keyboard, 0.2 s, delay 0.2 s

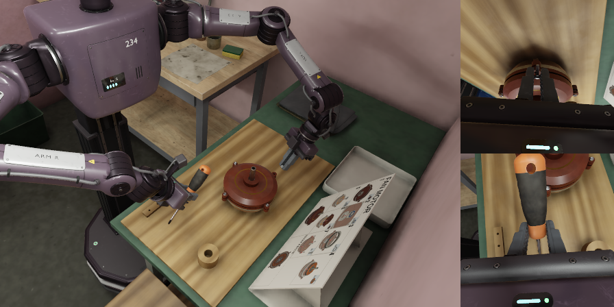R -54 766 573, 47 75 47, 70 1 -71, 26. L 251 822 751, -40 90 -19, 40 -2 -92, 9. Base. Camera 924, 6 72 69, 100 -8 0

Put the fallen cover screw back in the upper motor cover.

R> x26 L> a6 s4 k4 q2 j8 x9
